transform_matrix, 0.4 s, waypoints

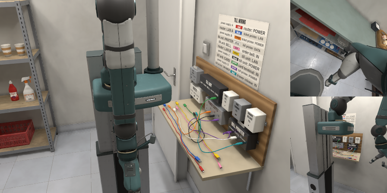R 361 0 1035, -30 11 -95, 93 -19 -31, 72, tips 15 -12 123, 15 105 124, 7 44 75. Base. Camera 963 -84 1664, -89 19 -41, 22 98 -3
matrix: 0.214 0.931 -0.295 0.361 0.976 -0.188 0.114 0.000 0.050 -0.313 -0.949 1.035; gripper: 0.072; thumb: 0.015 -0.012 0.123; index: 0.015 0.105 0.124; middle: 0.007 0.044 0.075
base: 0.000 0.000 0.000

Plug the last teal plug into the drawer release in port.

matrix: 0.214 0.931 -0.295 0.361 0.976 -0.188 0.114 0.000 0.051 -0.312 -0.949 1.035; gripper: 0.071; index: 0.015 0.106 0.124
base: -0.127 0.000 -0.002
